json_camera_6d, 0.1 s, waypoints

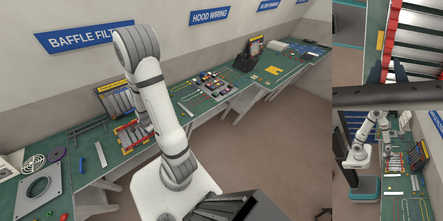R -129 157 779, -1 64 77, -75 -51 42, 25. Base. Camera 769, 0 -64 -77
{"arm": {"position": [-0.129, 0.157, 0.779], "rotation": [-0.661, 0.574, -0.483, -0.750, -0.512, 0.419], "gripper": 0.025}, "base": [0.000, 0.000, 0.000]}

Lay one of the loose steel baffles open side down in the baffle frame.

{"arm": {"position": [-0.095, 0.138, 0.795], "rotation": [-0.389, 0.705, -0.592, -0.921, -0.301, 0.247], "gripper": 0.040}, "base": [0.000, 0.000, 0.000]}
